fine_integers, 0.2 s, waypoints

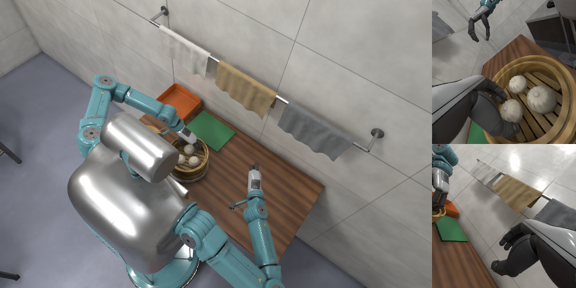R 417 -232 212, 51 29 -81, 70 41 58, 36, tips 15 22 124, 21 72 126, 4 72 126. L 390 98 109, 0 -1 -100, -29 96 -1, 59, tips 15 -10 124, 21 -84 126, 4 -83 125. Base. Camera -128 -382 1372, 42 27 -87, 62 -79 6
41696,-23185,21211,13632,23648,7644,3563,1469,2164,12439,2113,7215,12552,414,7239,12582,39048,9756,10908,-4668,31058,-90,5850,1453,-988,12427,2125,-8351,12570,441,-8326,12509,0,0,0

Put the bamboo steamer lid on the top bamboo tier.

41696,-23181,21180,13632,23648,7644,3593,1494,2209,12444,2110,7220,12550,416,7244,12578,39013,9978,13908,-4674,31077,-79,5895,1467,-952,12428,2121,-8374,12570,445,-8348,12513,18,-18,-1
